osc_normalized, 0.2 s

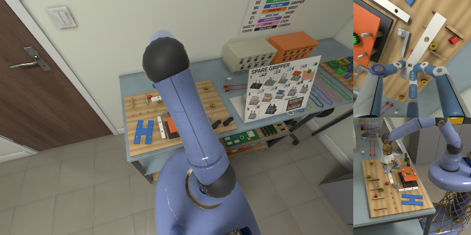R 540 21 130, -2 1 -100, 100 0 -2, 13, tips 0 -23 147, 10 6 143, -5 6 145. Base. Head -15 57. Camera 8 132 728, 52 -14 -84, -27 -96 0

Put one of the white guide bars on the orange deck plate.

[-0.286, -0.149, -0.001, 0.005, 0.025, 0.001, 1.00, 0.000, 0.000, 0.000, 0.000, 0.000, 0.000, 0.000, 0.000, 0.000, 0.000, 0.000, 0.000, 0.000, 0.000]
